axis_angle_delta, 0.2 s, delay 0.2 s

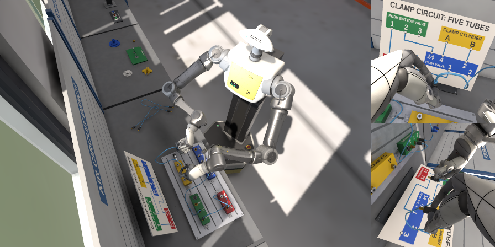R 690 -57 234, 73 -44 -52, 53 84 4, 2, tips 18 38 122, 19 62 123, 7 49 67, -11 47 60. L 757 44 210, 2 -71 -70, -100 -4 1, 1, tips 18 -40 122, 19 -66 124, 7 -49 67, -11 -46 60. Base. Camera 1091 355 1406, -41 -36 -84, -66 76 0

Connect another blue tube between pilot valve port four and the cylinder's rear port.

right position: 0.0 0.0 0.0; rotation: 0.88 -0.47 -0.13 0.1; gripper: 0.0; thumb: -0.5 1.3 -0.5; index: 0.2 -1.2 -0.6; middle: 0.0 0.0 0.0; ring: 0.0 0.0 0.0
left position: -0.3 1.5 -9.0; rotation: -0.09 0.11 -0.99 9.4; gripper: 0.0; thumb: 0.3 -1.9 -0.9; index: 0.2 1.6 -0.7; middle: 0.0 0.0 0.0; ring: 0.0 0.0 0.0
base: 0.0 0.0 0.0
